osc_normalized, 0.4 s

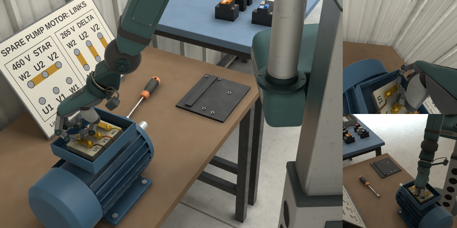R 2 602 205, -11 6 -99, 8 100 5, 0, tips 10 38 106, 25 54 108, 7 44 71. Base. Camera -720 336 868, 77 5 -64, 1 -100 -6

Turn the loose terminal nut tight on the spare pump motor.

[0.000, 0.000, 0.000, 0.000, 0.000, 0.000, 1.00, 0.018, -0.009, -0.006, -0.015, 0.011, -0.005, 0.000, 0.000, 0.000, 0.000, 0.000, 0.000]
